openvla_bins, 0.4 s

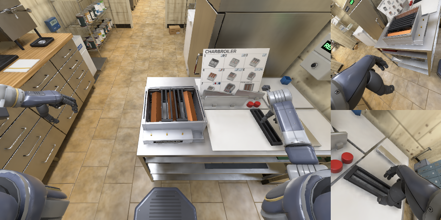R 577 60 691, 0 61 79, 100 -5 4, 62, tips 15 8 124, 24 85 125, 7 85 125, -10 40 66, -22 39 59. L -403 19 503, 1 62 78, -65 60 -47, 56, tips 15 -11 125, 24 -82 125, 6 -82 125, -10 -40 66, -21 -39 60. Base. Head 0 52. Camera 647, 0 -61 -79

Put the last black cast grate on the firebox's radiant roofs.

129 141 145 128 128 128 166 128 128 128 128 128 128 128 128 128 128 128 128 128 128 128 128 128 128 128 128 128 149 128 128 128 128 128 128 128 128 128 128 128 128 128 128 128 128 128 128 128 128
